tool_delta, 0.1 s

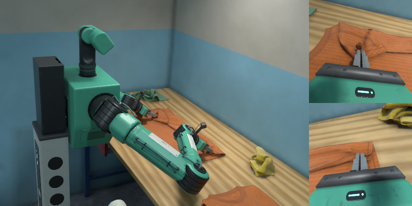R 334 870 1578, 73 58 37, 46 -1 -89, 3. L 51 861 1949, 76 53 39, 45 0 -89, 3. Base. Camera 1696, 2 37 93, 100 -6 0

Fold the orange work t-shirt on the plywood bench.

R500500500500500500512 L500500500500500500511
